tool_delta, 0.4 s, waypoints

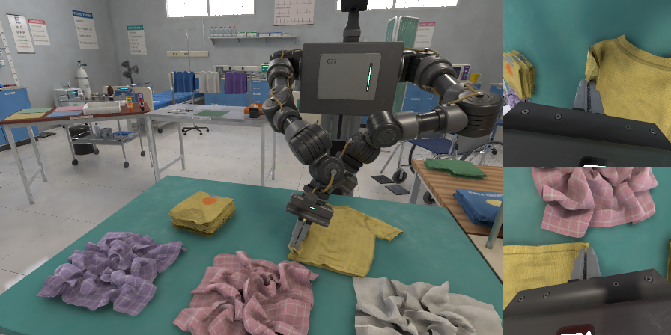R 113 456 608, -36 90 -24, -92 -31 22, 2. L 218 430 808, -50 85 14, 81 52 -26, 3. Base. Camera 1277, 0 37 93, 100 0 0

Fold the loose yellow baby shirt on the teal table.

R500499500499501502498 L500504499501500497497 B500500500
